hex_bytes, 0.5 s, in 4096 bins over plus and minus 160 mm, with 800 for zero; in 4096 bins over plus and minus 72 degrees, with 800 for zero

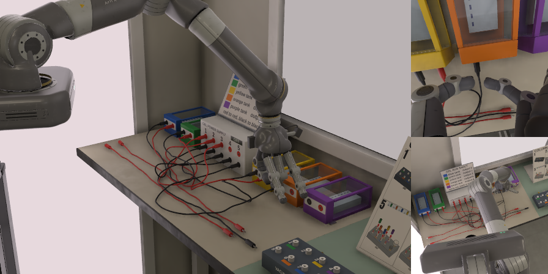R 173 754 1556, 4 100 -6, 38 -7 -92, 15, tips 0 -21 158, 30 125 157, 0 18 160, -30 122 159. Base. Camera 1590, -1 36 93, 100 1 0

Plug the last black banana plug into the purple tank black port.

547AF176380C7B4BF6E6D800800800800800800800800800800800800800800800
